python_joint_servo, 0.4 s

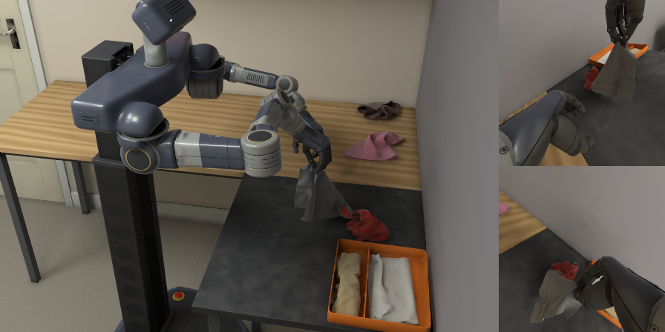R joints -5 96 -93 90 56 -86 90, 460 124 225, 5 1 -100, 99 12 5, 0, tips 16 40 123, 20 54 125, 4 54 124, -13 49 122, -28 51 109. L joints 103 76 -99 109 101 -51 -12, 388 322 142, -5 -33 -94, -97 26 -4, 50, tips 15 -14 125, 21 -79 125, 4 -79 125, -13 -80 122, -28 -82 109. Torso joints 571. Base. Camera 689 -1295 1129, -25 81 -54, 96 29 -1
right.servo_j([-0.084, 1.675, -1.621, 1.569, 0.973, -1.503, 1.571])
right.gripper.move(0.000)
right.move_thumb(0.016, 0.040, 0.123)
right.move_index(0.020, 0.054, 0.125)
right.move_middle(0.004, 0.054, 0.124)
right.move_ring(-0.013, 0.049, 0.122)
right.move_little(-0.028, 0.051, 0.109)
left.servo_j([1.795, 1.325, -1.721, 1.897, 1.754, -0.886, -0.201])
left.gripper.move(0.050)
left.move_thumb(0.015, -0.014, 0.125)
left.move_index(0.021, -0.079, 0.125)
left.move_middle(0.004, -0.079, 0.125)
left.move_ring(-0.013, -0.080, 0.122)
left.move_little(-0.028, -0.082, 0.109)
torso.move(0.571)
base.move(0.000, 0.000, 0.000)

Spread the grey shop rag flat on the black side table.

right.servo_j([-0.079, 1.714, -1.598, 1.538, 1.019, -1.489, 1.510])
right.move_thumb(0.017, 0.055, 0.117)
right.move_index(0.020, 0.044, 0.121)
right.move_middle(0.005, 0.050, 0.122)
right.move_little(-0.028, 0.052, 0.109)
left.servo_j([1.795, 1.328, -1.718, 1.898, 1.756, -0.888, -0.199])
left.move_middle(0.004, -0.078, 0.125)
left.move_ring(-0.012, -0.080, 0.122)
torso.move(0.570)
